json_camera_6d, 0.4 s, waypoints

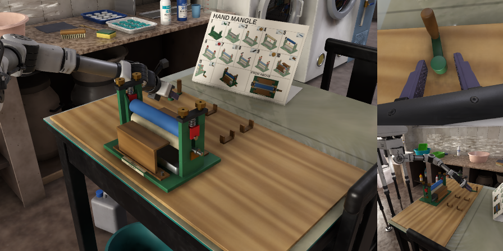R -69 -114 1379, 44 22 87, 84 26 -48, 42. Base. Camera 609, 0 -87 -49
{"arm": {"position": [-0.069, -0.114, 1.379], "rotation": [0.335, -0.940, 0.067, 0.835, 0.263, -0.483], "gripper": 0.042}, "base": [0.000, 0.000, 0.000]}

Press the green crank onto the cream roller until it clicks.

{"arm": {"position": [-0.068, -0.113, 1.380], "rotation": [0.335, -0.940, 0.067, 0.835, 0.264, -0.482], "gripper": 0.002}, "base": [0.000, 0.000, 0.000]}
